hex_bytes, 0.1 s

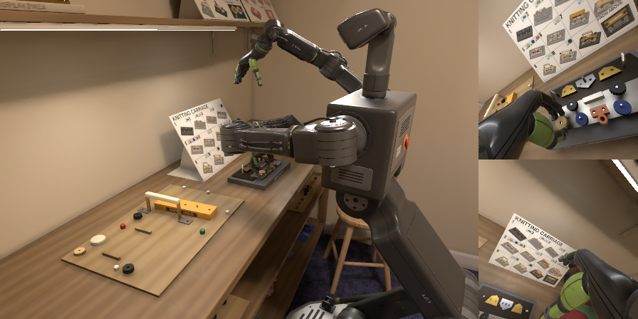R 33 190 1335, 0 100 0, -81 0 59, 96, tips 15 -12 123, 21 106 124, 4 106 125, -13 107 122, -28 104 102. L 85 514 1175, 0 100 0, 97 0 -25, 22, tips 15 -27 125, 24 -64 125, 6 -65 125, -10 -43 55, -22 -42 51. Base. Camera 574, -1 37 93, 100 1 0

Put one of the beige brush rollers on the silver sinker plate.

8008008008008008000008008008008008008008008008008008008008008008007FF801833800800800EE3800800800800800800800800800800800800800800800800800800
